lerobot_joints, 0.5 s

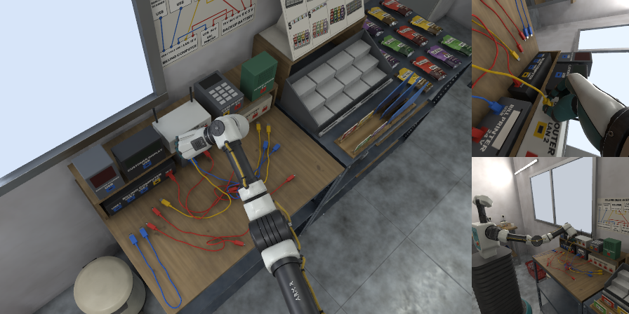R joints 63 39 45 66 -81 -115, 657 -509 1002, 67 -15 -73, 24 97 1, 2, tips 17 34 124, 16 57 126, 7 45 62, -10 43 56, -22 42 51. Torso joints 332. Base. Camera 212 -91 1967, 25 -44 -86, -82 -57 5
{"j1.pos": 63.4, "j2.pos": 38.6, "j3.pos": 44.6, "j4.pos": 66.2, "j5.pos": -80.8, "j6.pos": -114.7, "grip.pos": 2, "thumb_x.pos": 16.6, "thumb_y.pos": 34.2, "thumb_z.pos": 123.6, "index_x.pos": 16.3, "index_y.pos": 57.3, "index_z.pos": 125.8, "middle_x.pos": 6.8, "middle_y.pos": 45.2, "middle_z.pos": 62.3, "ring_x.pos": -10.3, "ring_y.pos": 42.8, "ring_z.pos": 55.9, "little_x.pos": -22.1, "little_y.pos": 41.7, "little_z.pos": 50.7, "t1.pos": 331.9, "forward.pos": 0.0, "left.pos": 0.0, "turn_left.pos": 0.0}

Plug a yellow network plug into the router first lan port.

{"j1.pos": 61.0, "j2.pos": 39.3, "j3.pos": 48.3, "j4.pos": 67.4, "j5.pos": -80.8, "j6.pos": -112.8, "grip.pos": 0, "thumb_x.pos": 16.6, "thumb_y.pos": 46.8, "thumb_z.pos": 119.7, "index_x.pos": 18.8, "index_y.pos": 43.4, "index_z.pos": 120.8, "middle_x.pos": 6.8, "middle_y.pos": 44.8, "middle_z.pos": 62.5, "ring_x.pos": -10.3, "ring_y.pos": 43.8, "ring_z.pos": 54.9, "little_x.pos": -21.6, "little_y.pos": 41.6, "little_z.pos": 50.9, "t1.pos": 331.9, "forward.pos": 0.0, "left.pos": 0.0, "turn_left.pos": 0.0}
